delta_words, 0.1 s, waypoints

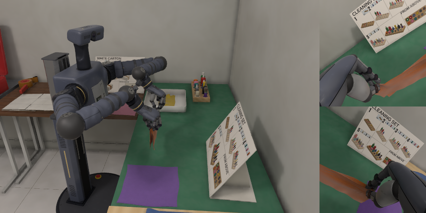R -36 646 1062, 4 99 10, 99 -3 -10, 0, tips 15 34 123, 23 46 124, 6 52 122, -10 43 56, -22 42 51. L -10 647 1259, 2 99 -11, -99 3 11, 0, tips 16 -32 123, 24 -44 124, 6 -43 123, -10 -43 56, -22 -42 51. Base. Camera 842, 0 45 89, 100 1 0

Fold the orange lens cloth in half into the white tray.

R right 1 away 2 cw 1 open 1t503525490i496487494m500494497r500500500l500500500 L away 2 cw 1t502476491i495511495m499507494r500500500l501500500 B500500576
